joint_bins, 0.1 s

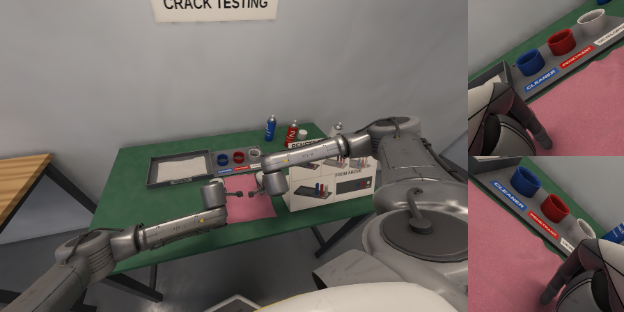R joints 52 68 -82 118 -157 68 -88, 510 -318 16, 0 -10 -99, 98 -20 2, 5, tips 16 37 134, 17 68 135, 7 47 80, -11 44 71. L joints 49 12 -82 95 10 -76 89, 544 -145 16, 0 -11 -99, -98 20 -2, 6, tips 16 -35 134, 17 -68 136, 6 -47 80, -10 -43 72. Torso joints 832. Base. Head -22 44. Camera 131 -33 685, 67 -27 -70, -37 -93 0

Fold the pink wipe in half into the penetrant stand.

128 128 128 128 128 128 128 0 129 137 125 130 119 125 128 128 125 128 128 126 128 128 128 128 128 128 128 0 129 121 125 130 136 125 128 128 128 128 128 128 128 128 128 128 128 128
